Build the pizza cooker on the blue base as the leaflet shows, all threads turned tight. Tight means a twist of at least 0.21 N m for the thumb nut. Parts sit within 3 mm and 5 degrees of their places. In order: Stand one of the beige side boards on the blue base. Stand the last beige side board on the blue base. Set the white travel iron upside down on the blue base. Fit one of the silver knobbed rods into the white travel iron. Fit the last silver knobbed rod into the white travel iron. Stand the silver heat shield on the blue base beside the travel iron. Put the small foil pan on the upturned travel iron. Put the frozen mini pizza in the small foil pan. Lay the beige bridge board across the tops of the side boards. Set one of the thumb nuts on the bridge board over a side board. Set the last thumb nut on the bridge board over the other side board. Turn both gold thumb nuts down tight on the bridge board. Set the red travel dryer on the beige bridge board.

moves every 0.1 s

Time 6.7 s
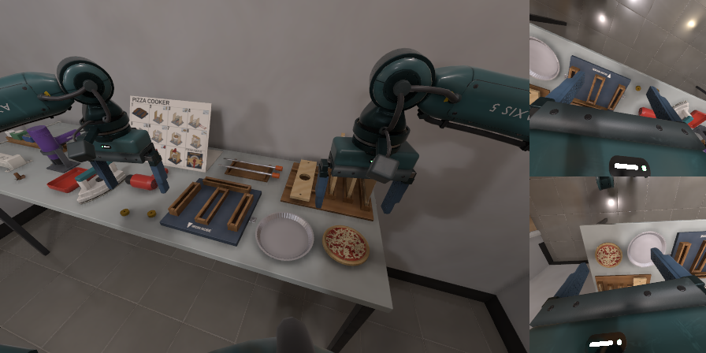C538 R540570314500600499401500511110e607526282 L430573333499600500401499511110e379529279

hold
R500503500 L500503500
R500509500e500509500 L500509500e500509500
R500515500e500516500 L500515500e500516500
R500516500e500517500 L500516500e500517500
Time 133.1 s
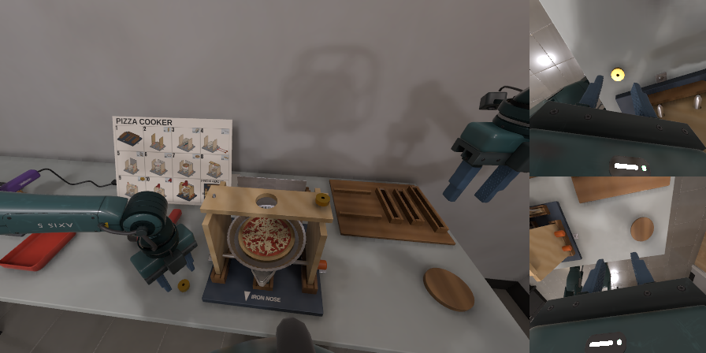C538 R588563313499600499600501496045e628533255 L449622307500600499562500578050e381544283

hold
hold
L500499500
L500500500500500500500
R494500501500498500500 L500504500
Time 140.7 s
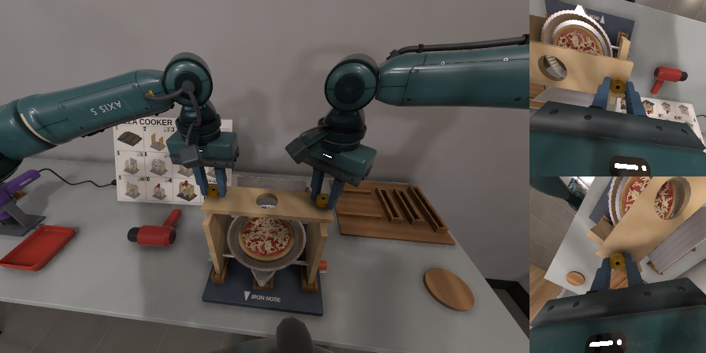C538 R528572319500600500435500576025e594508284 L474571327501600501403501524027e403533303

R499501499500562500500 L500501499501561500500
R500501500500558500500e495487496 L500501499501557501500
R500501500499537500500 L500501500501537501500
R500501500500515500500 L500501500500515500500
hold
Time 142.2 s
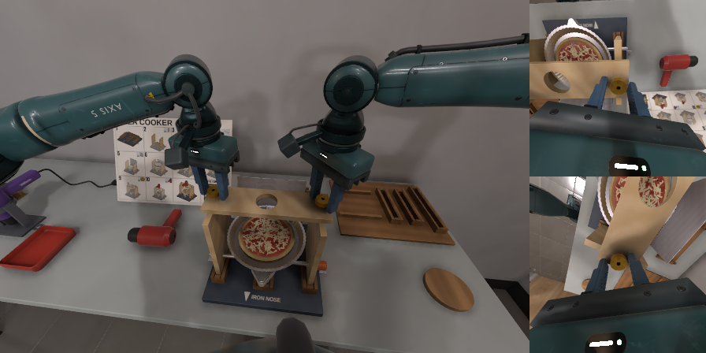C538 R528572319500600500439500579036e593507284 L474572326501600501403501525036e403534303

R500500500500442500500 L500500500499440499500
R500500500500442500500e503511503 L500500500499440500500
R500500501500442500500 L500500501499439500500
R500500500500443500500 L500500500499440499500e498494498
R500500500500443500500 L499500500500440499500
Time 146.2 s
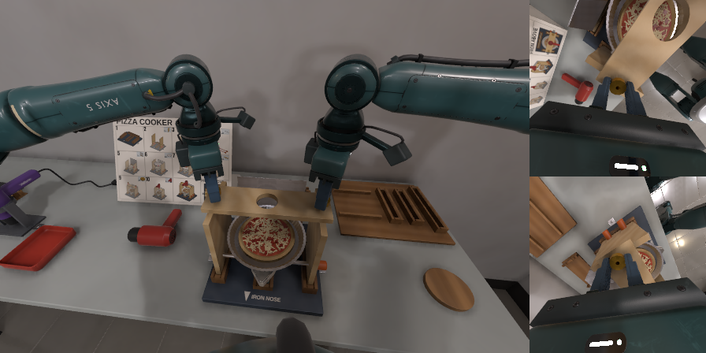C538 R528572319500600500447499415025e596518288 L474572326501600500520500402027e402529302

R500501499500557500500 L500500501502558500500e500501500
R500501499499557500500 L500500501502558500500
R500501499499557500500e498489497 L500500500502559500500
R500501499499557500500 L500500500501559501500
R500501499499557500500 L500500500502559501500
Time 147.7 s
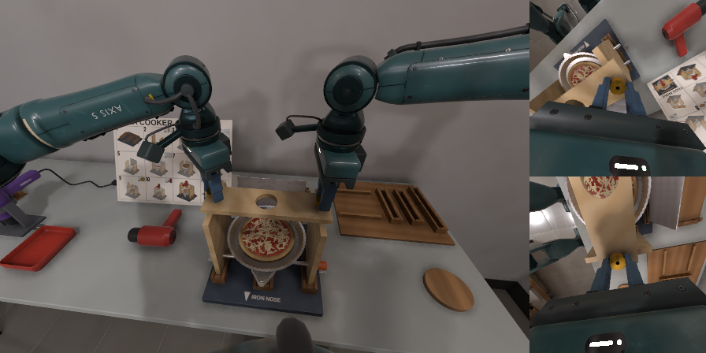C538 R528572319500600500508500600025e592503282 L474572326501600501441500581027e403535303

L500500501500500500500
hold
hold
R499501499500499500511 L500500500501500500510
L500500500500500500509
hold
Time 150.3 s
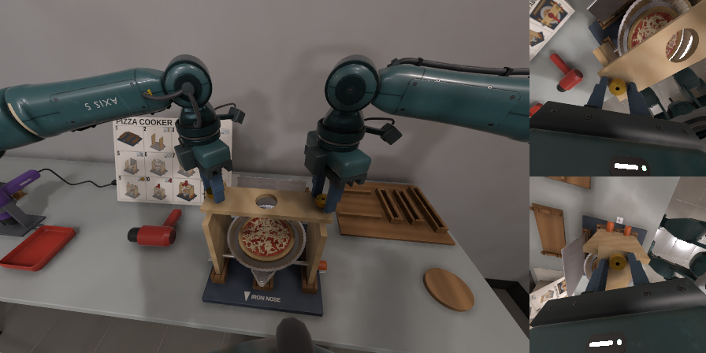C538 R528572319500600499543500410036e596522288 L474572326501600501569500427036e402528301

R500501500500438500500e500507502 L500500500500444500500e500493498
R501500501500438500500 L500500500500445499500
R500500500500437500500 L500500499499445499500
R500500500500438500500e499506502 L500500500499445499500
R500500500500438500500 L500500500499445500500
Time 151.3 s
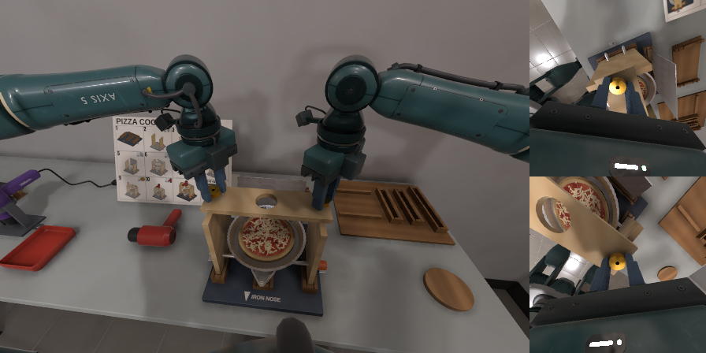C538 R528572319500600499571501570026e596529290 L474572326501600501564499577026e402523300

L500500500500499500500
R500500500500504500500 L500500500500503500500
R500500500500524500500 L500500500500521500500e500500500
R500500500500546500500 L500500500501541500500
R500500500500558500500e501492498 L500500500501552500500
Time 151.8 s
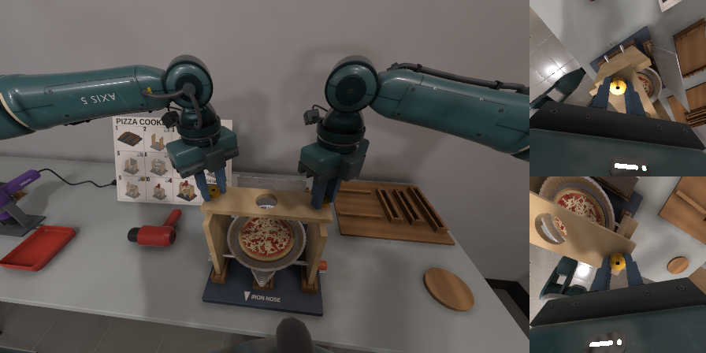C538 R528572319500600499590500545025e596528290 L474572326501600501582499557025e402524300

R500500500500559500500 L500500501501553500500
R500500500500560500500 L500500501501554500500
R500500500500560500500e500492498 L500500501502554500500
R500500500500560500500 L500500501502553500500e500502500
R500500500500560500500 L500500501502553500500
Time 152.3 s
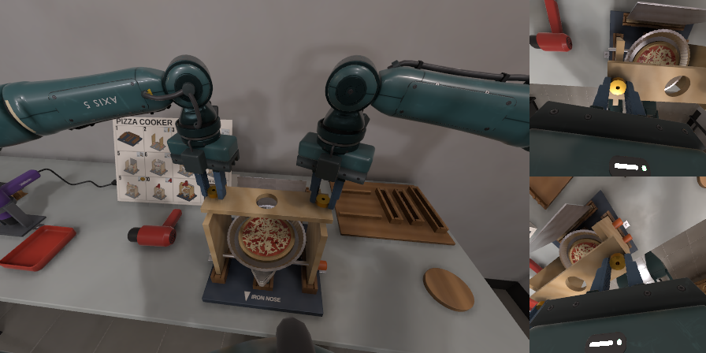C538 R528572319499600499582500443025e596524289 L474572326501600501594499466025e402526301

R500500500500560500500 L500500501501553500500
R500500500500560500500e499491498 L500500500501553500500
R500500500500560499500 L500500500502554500500
R500500500500560499500 L500500501502554500500
R501500500500560500500e499491498 L500500501502554501500e501502501
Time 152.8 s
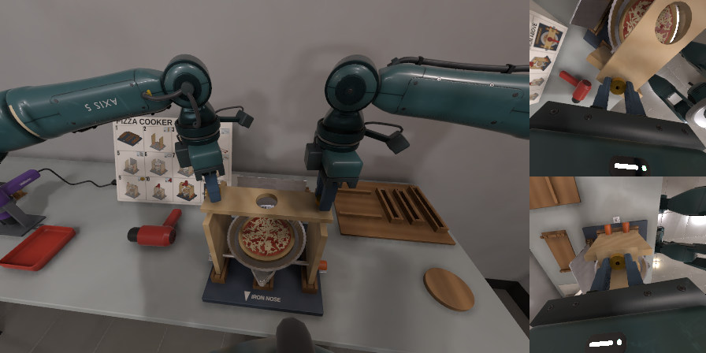C538 R528572319500600500490500401025e596520288 L474572326502600500526500404025e402529302

R501500500500560500500 L500500501502554501500
R500500499500560500500 L500500501502554501500
R500500499499560500500e498489497 L500500500502553500500
R500501499499560500500 L500500500502553500500
R500501499499561500500 L500500500502554500500
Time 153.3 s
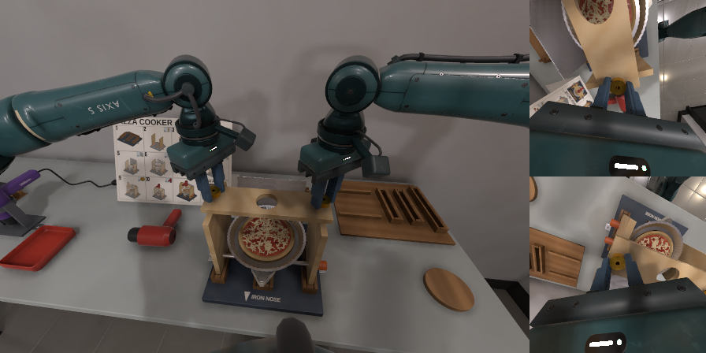C538 R528572319500600500408500462025e596515286 L474572326501600500436501423025e402531302

R500501499499560500500e497490497 L501500501501554500500e499501501
R500501499499560500500 L501500501501553500500
R500501499499560500500 L501500500502554500500
R499501499499560500500e496488497 L500500500502554500500
R499501499499560500500 L500500500501554500500
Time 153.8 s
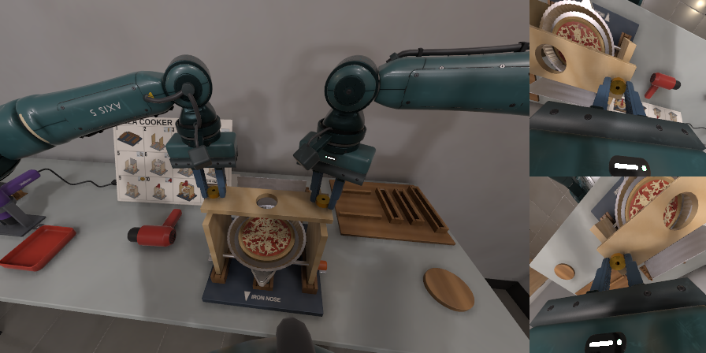C538 R528572319500600500422500563025e594510285 L474572326501600501400501508025e402533302

R500501499500560500500 L500500500501554501500
R500501499500560500500e496488495 L500500500501553501500
R500501499500556500500 L500500500502550501500
R500501499500536500500 L499500500501532500500
R500501499500514500500 L500500501501513500500
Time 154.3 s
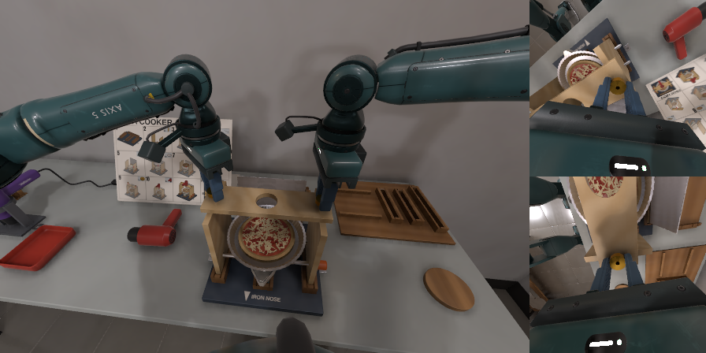C538 R528572319500600500505500600025e592504283 L474572326502600501440500580025e403535303

hold
hold
hold
R500501500499500500511 L500500500501500500511
hold
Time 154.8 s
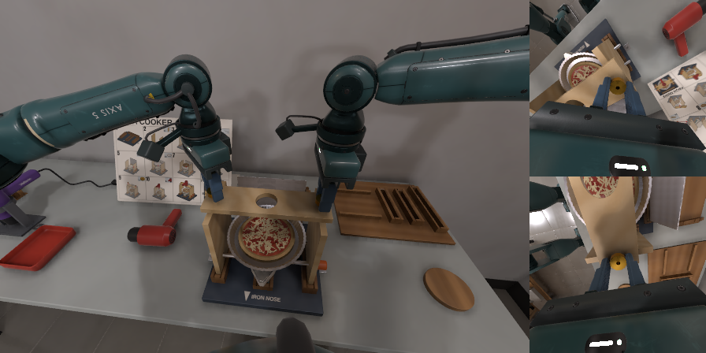C538 R528572319500600499508501600033e592504283 L474572326501600501441500581030e403535303

hold
hold
R499499500501495500500 L500500500500496500500
R499500500501475500500 L500500500499475500500e499494499
R500500500500453500500 L500500500499453500500
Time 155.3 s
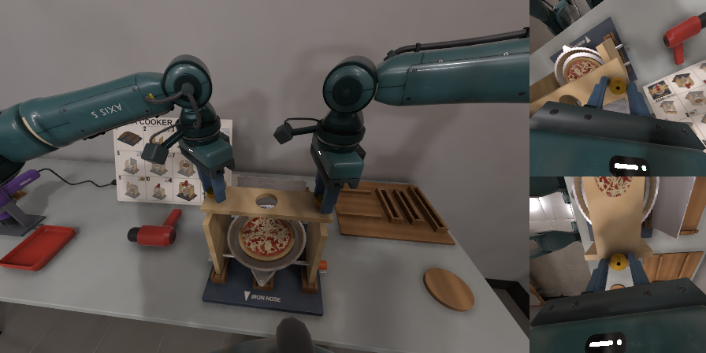C538 R528572319500600500485500599036e593505283 L474572326501600501424500565036e403534303

R501500501500441500500e505512504 L500500500499441500500
R501500501500438500500 L500500500499438499500
R500500500500438500500e503511504 L500500500500438499500
R500500500499438500500 L500500500499438499500
R500500500500438500500 L500500500499438499500
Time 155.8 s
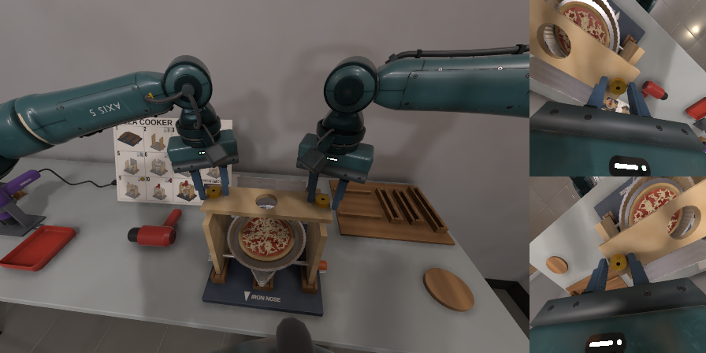C538 R528572319500600499405500531036e595512285 L474572327501600501407502463036e402532302

R500500500500438500500e502510503 L500500500499437499500
R500500500500438500500 L500500500499438500500
R500500500500438500500 L500500500499438500500e500493499
R500500500500438500500 L500500500499438499500
R500500500500438500500e502508502 L500500500499438499500
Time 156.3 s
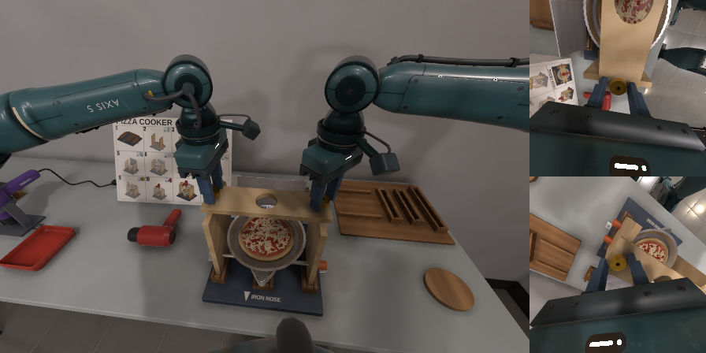C538 R528572319500600499430499429036e596518287 L474572327501600501492501400036e402529302

R500500500500438500500 L500500499499438499500
R500500500500437500500 L500500500499437500500
R500500500500438500500e501508502 L500500500499438500500
R500500500500438500500 L500500500499438500500
R500500500500438500500 L500500500500438499500e500492498
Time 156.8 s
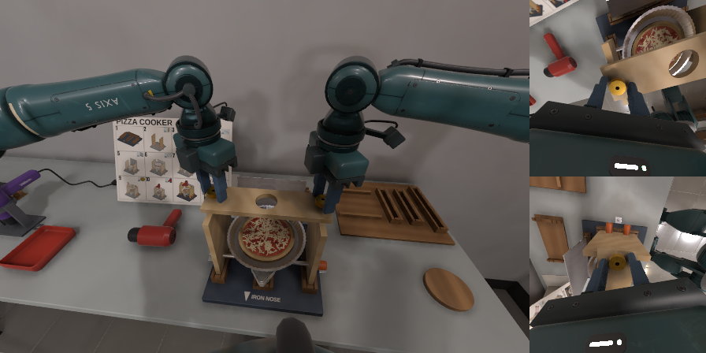C538 R528572319500600499533499405036e596522288 L474572326501600501586500449036e402528301

R500500500500438500500 L500500500500438499500
R500500500501438500500e501506501 L500500500499438499500
R500500500501438500500 L500500500499438499500
R500500500500438500500 L500500500499438500500
R500500500500438500500e499507502 L500500499499438500500
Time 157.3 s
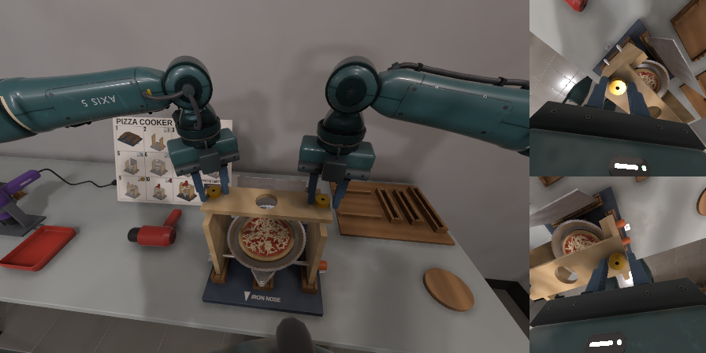C538 R528572319500600499599500487036e596526289 L474572326501600501584498554036e402524300

R500500500500438500500 L500500500499438499500
R500500500500440500500e500504501 L500500500499440499500e501492498
R500500500500448500500 L500500500499448500500
R500500500500461500464 L500500500499462500464
R500501500500478500500 L500500500499479500500
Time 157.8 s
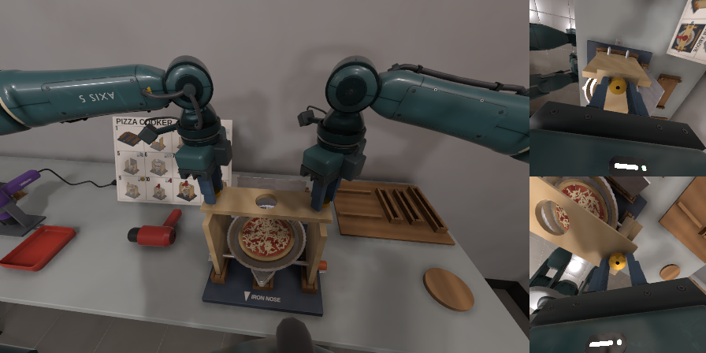C538 R528572319500600499573501569028e596529290 L474572326501600501512499599027e402521300

L500500500500492500500
hold
R500500500500504500500 L500500500500504500500
R500500500500524500500 L500500500500524500500
R500500500500546500500e501493498 L500500500501545500500
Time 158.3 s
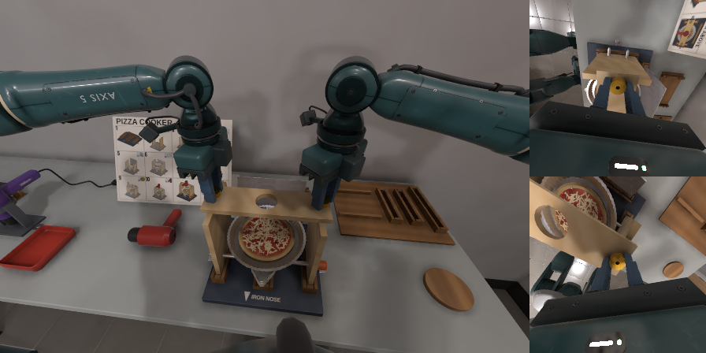C538 R528572319500600499585501553025e596529290 L474572326501600501530499595025e402522300

R500500500500557500500 L500500500501557500500
R500500500500560500500 L500500501501560500500e499505501
R500500501500560500500 L500500501502560500500
R500500501500560500500e500491498 L500500501502560500500
R500500500500560500500 L500500501502560500500
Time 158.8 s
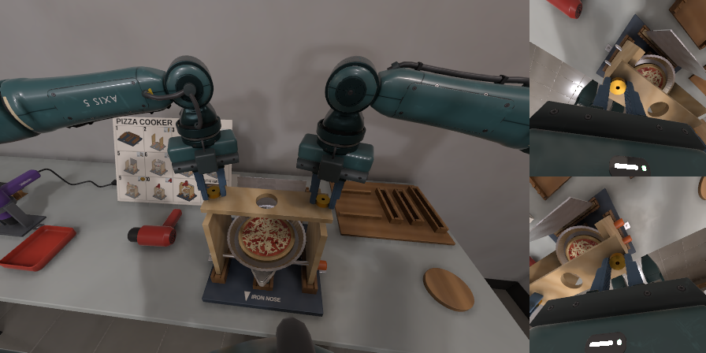C538 R528572319500600499588500452025e596525289 L474572326501600500598499520025e402525301

R500500500500560500500 L501500501502560500500
R501500500500560500500e500493498 L501500501502560500500e500503501
R501500500499560500500 L500500501501560500500
R500500500499560500500e499490498 L500500500501560500500
R500500500499560499500 L500500500501560500500
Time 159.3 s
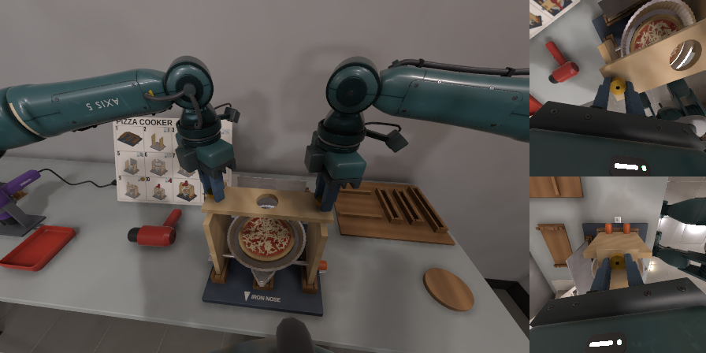C538 R528572319499600500500500400025e596522288 L474573326501600500565500424025e402528301

R500500500499560499500 L500500501502560500500
R500500499499560500500e498491498 L500500501502560500500
R500500499500560500500 L500500501502560500500
R500500499499560500500 L500500501502560500500e500502500
R500501499499560500500 L500500501502560500500
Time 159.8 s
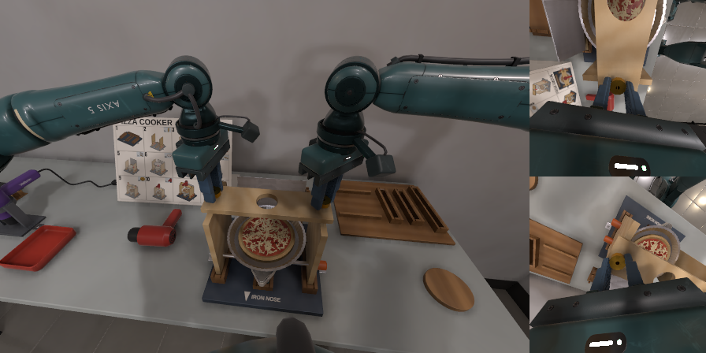C538 R528572319500600500412500452025e596517287 L474572326501600500464501407025e402530302

R500501499499560500500e498489497 L500500500502560500500
R500501499499559500500 L500500500502560500500
R500501499499560500500 L500500500502560500500
R500501499499560500500e497489497 L501500501502560501500
R500501499500560500500 L501500500502560501500
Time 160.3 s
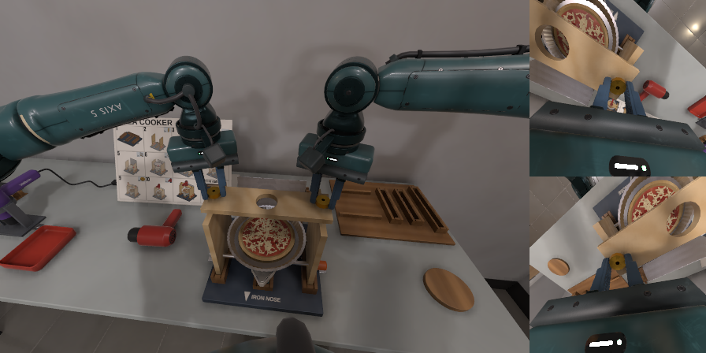C538 R528572319500600500416500554025e595512285 L474573326501600501401501487025e402533302

R500501499500560500500 L500500500501560500500e500501500
R499501499500560500500 L500500500501560500500
R499501499499559500500e495487496 L500500500501559500500
R500501499500556500500 L500500500502556501500
R500501499500536500500 L500500500501536500500
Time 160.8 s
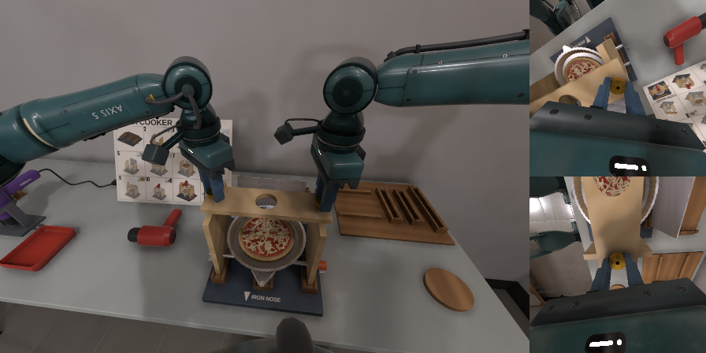C538 R528572319500600500502500600025e593505283 L474573326501600501436500577025e403534303

R500501500500515500500 L500500500501515500500
R500501500
hold
R500501499500499500511 L500500501501500500511
hold
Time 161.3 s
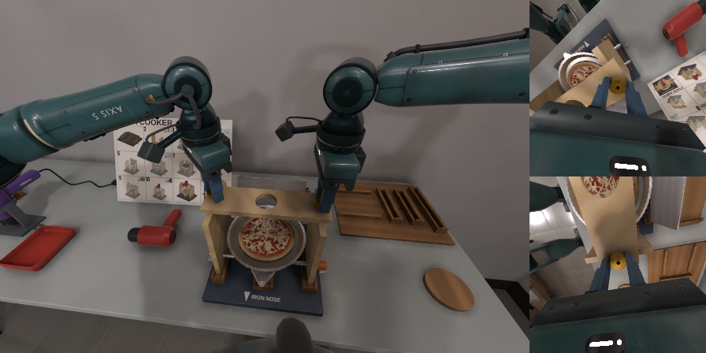C538 R528573319500600499507501600033e593505283 L474573327501600501441500581033e403535303

R500500500
R500499501500500500500
R500499501500497500500 L500500499500496500500
R500500500500479500500 L500500499499475500500
R500500500500459500500e503508503 L500500500499453500500
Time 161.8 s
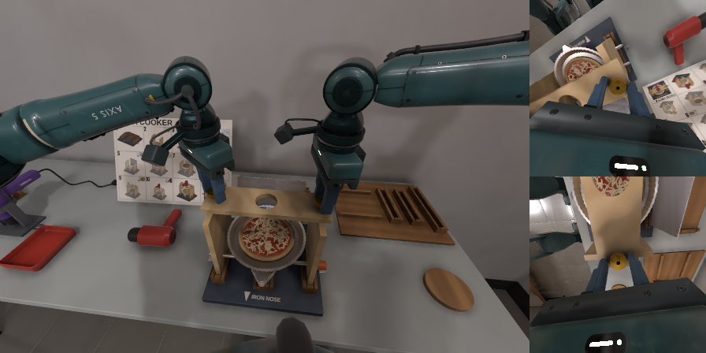C538 R528573319500600499488501599036e593506283 L474573326501600501424500565036e403535303

R500500500500449500500 L500500500499441500500
R500500500500447500500 L500500500499438499500
R500500500500447500500e503510503 L500500500499437499500e498493498
R500500500500447500500 L500500500499438499500
R500500500500447500500 L500499500499438500500
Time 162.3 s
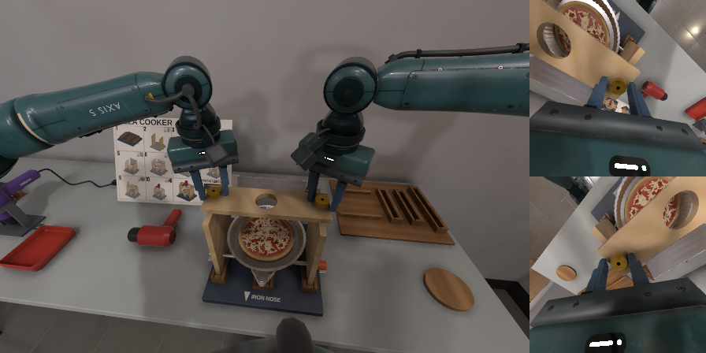C538 R528572319500600500412500548036e595511285 L474573326501600501408502462036e402532302

R500501500500446500500e502509503 L500500500499438500500
R500500501500447500500 L500500500500438499500
R500499500500447500500 L500500500500438499500
R500500500500447500500 L500500500499438499500
R500501500500447500500e501507502 L500500500499438499500e500493499
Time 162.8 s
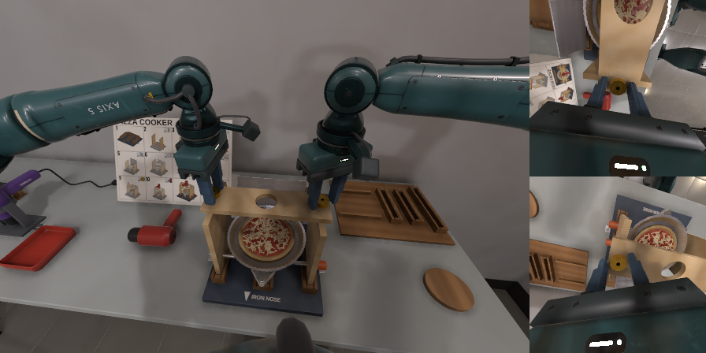C538 R528573319500600499410500456036e596517287 L474573326501600501493501400036e402531302

R500500500500447500500 L500500500499438499500
R500499500500446500500 L500500500499438499500
R500500500500447500500 L500500500499438500500
R500501500500447500500e500507502 L500500500499438500500
R500500500500447500500 L500500499499438499500e500492498
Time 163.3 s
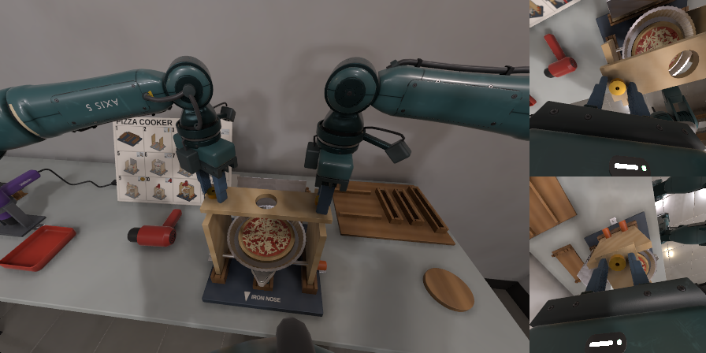C538 R528573319500600499484499401036e596521288 L474573326501600501586500449036e402528301

R500500500500446500500 L500500500499438499500
R500500500500447500500 L500500500499438500500
R500500500500447500500e500504501 L500500500499438500500
R500500500500447500500 L500500500499438499500
R500499500501447500500 L500500500499438499500
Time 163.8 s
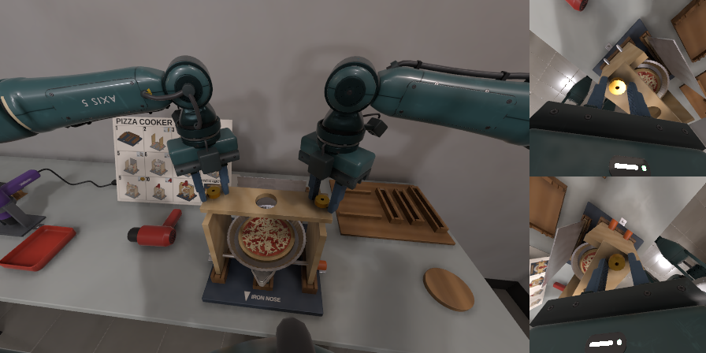C538 R528572319500600499571499429036e596524289 L474572326501600501584498554036e402525301

R500500500501447500500 L500500500499438500500e500492498
R500501500500448500500 L500500500499440500500
R500500500500456500500e500504501 L501500500499449500500
R500500501500467500464 L500500500499461500464
R500500500500482500500 L500500500500478500500
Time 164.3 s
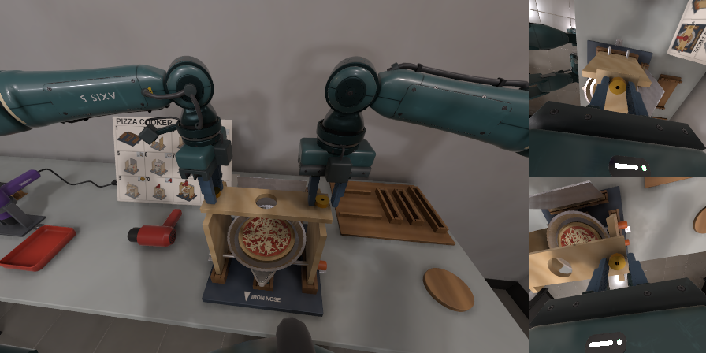C538 R528573319500600499600500497029e596527290 L474572327501600501511499599027e402522300

R500500500500493500500
R500500500
R500500500500503500500 L500500500500504500500
R500500500500517500500 L500500500500524500500
R500500500500533500500 L500500500501545500500
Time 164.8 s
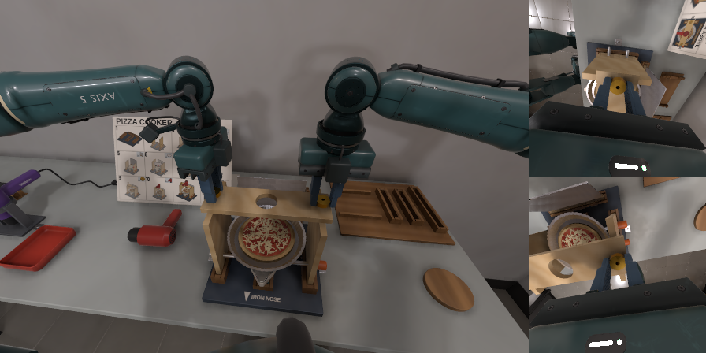C538 R528573319500600499599500485025e596527290 L474572326501600501530499595025e402522300

R500500500500541500500e501493498 L500500500501557500500
R500500500500543500500 L500500500501559500500
R500500500500543500500 L500500501502559500500e501503501
R500500500500543500500 L500500501502559500500
R500500500500543500500 L500500501502559500500
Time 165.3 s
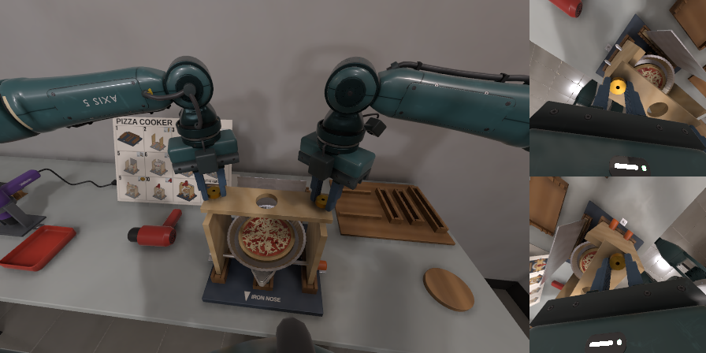C538 R528573319500600499560500420025e596524289 L474572326501600500598499522025e402525301

R500500500500543500500e500493498 L500500501502559500500
R500500500500543500500 L500500501502560500500
R500500500500543500500 L500500501502560500500
R500500500500543500500e500493498 L501500501502560500500e499503500
R500500500500543500500 L501500501502559500500
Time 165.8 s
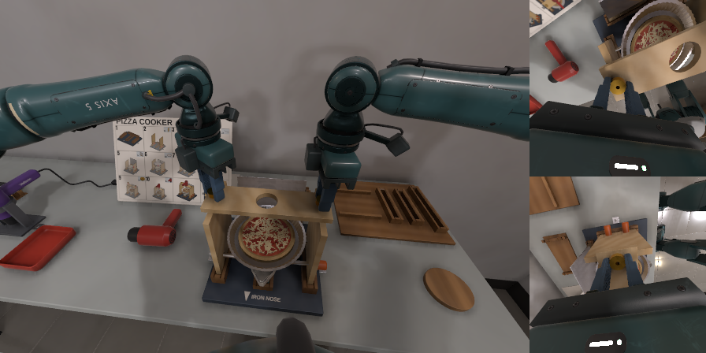C538 R528572319500600499488499401025e596521288 L474572326501600501566500425025e402528301

R500500500500543500500 L500500500501559500500
R500500500500543500500 L500500501501559500500
R500500499500543500500e499492498 L500500501501559500500
R500500499500543500500 L500500501502559500500
R500500500500543500500 L500500500502560500500e500501500
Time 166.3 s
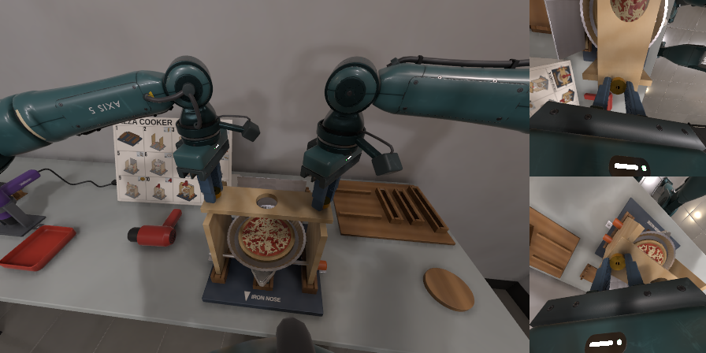C538 R528572319500600500422500437025e596518287 L474572326501600500468500405025e402531302

R500500500499543500500 L500500501502560500500
R500500500499543500500e499492498 L500500501502560500500
R500500499500543500500 L500500500502559500500
R500500499500543500500 L500500500502559500500
R500500499500543500500 L500500500502559500500
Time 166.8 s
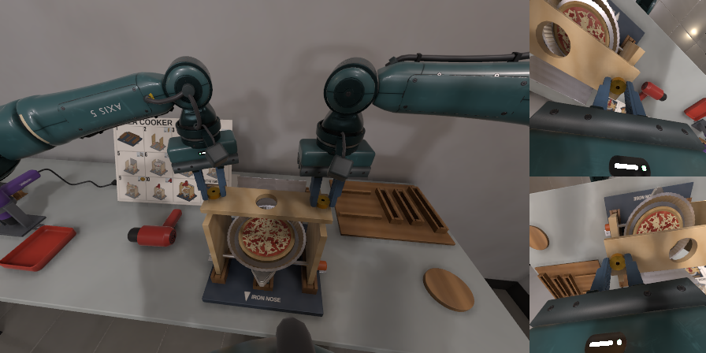C538 R528573319500600500400500509025e595515286 L474573326501600500402501482025e402533302

R501500499499543500500e498491497 L501500501502560500500
R501500499499540500500 L500500500502556500500
R500500499500526500500 L500500500501537500500
R500500499500512500500 Le499497499
hold
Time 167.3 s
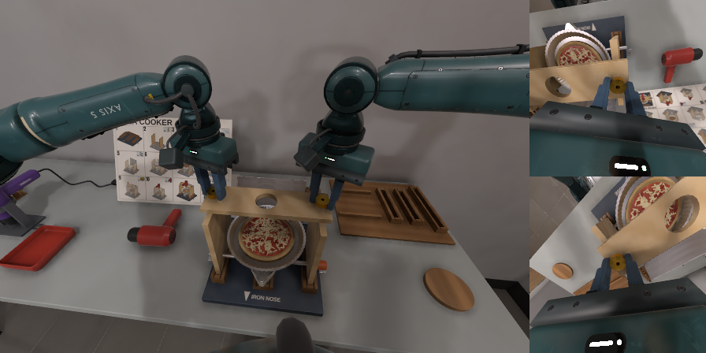C538 R528572319500600500415500552026e595511285 L474572326501600501410501544026e402534303

hold
R501500500500501500517 L500500500500502501516
hold
L500500500500501500500
hold
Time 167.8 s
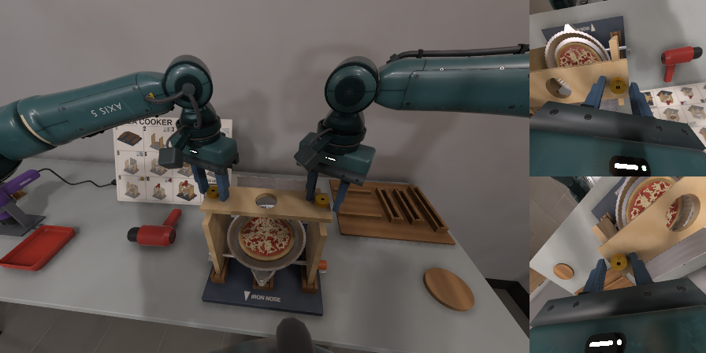C538 R528572319500600500415500553042e595511285 L474572327501600501411500545042e402533303

R500499500 L500498500
R500490500 L500489500
R498478501500498501500 L496479502500499500500
R491465504503490504500 L482475511499497500500e492481492
R485456507506481507500 L467478521498494501513e486483488
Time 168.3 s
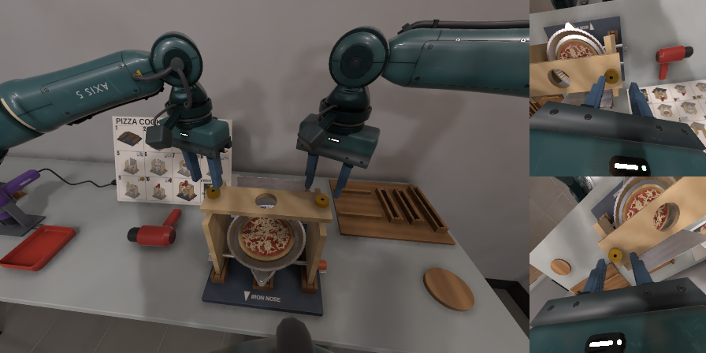C538 R526562320496600502411495545042e594509284 L469564330501600500409501542042e401529301

R479451509508474511500 L459493527497493501500e484494488
R476451510509470513540 L458511527497492501500
R473452510509469513540 L464530524497492501500
R470453507510468513540e491497504 L470542520498492501500
R469456502510468514532e491498504 L474549517498493501500
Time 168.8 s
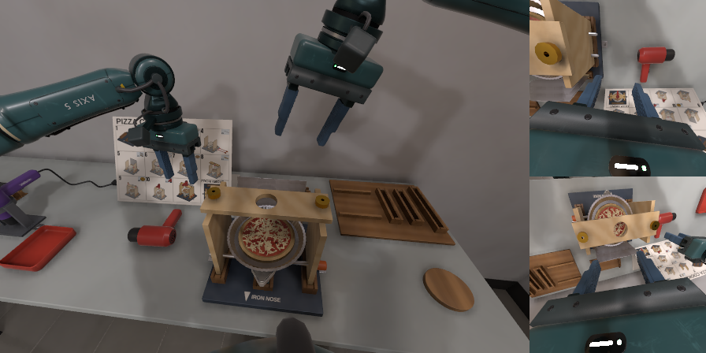C538 R512537325469595509405470490069e592507284 L450576342500600495404501529055e394533296

R470459498510469514500e490500505 L475549516498493501500
R475468495508475511500 L475549516498493501500
R482477494505482508500 L474548517497493501500
R491488496503490504500 L473548518497493501500
R497496499 L473548518498493502500
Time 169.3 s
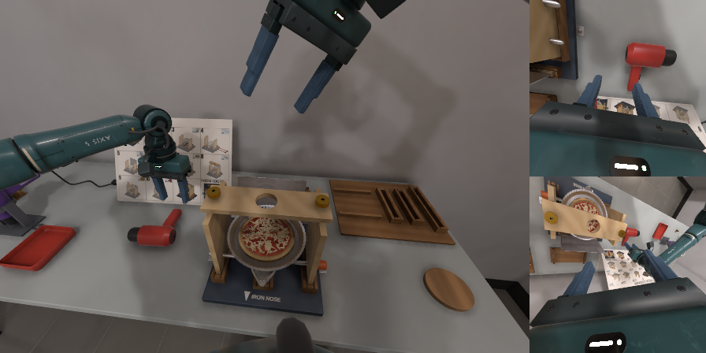C538 R503524323453588505420460456088e588507287 L436601351499599489401500517055e392542295

L473547518498493502500
L473544518498493501500
R500500500 L478536515499494500500
L484526511499496500500
L492513506
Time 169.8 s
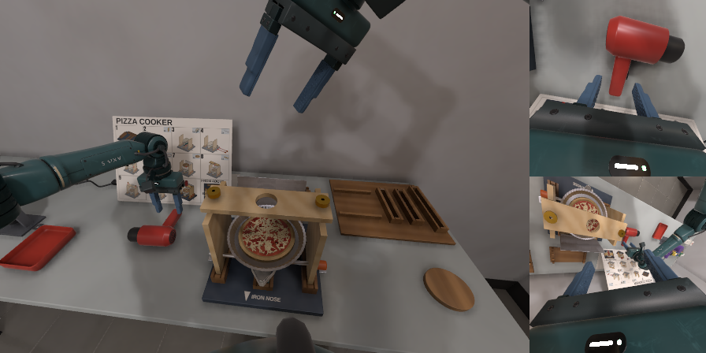C538 R503524323453588506419460456088e588507287 L425620358499599486400500507055e395550297

L497504502
hold
hold
L501507500502499500500
L501514499503499500500
